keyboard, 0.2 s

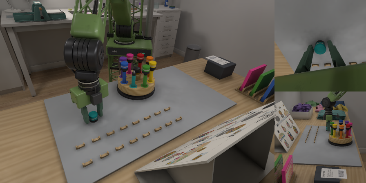R -133 426 432, 0 100 0, 73 0 69, 44. Base. Camera 442, 3 57 82, 100 -6 0

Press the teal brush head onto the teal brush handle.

> f4
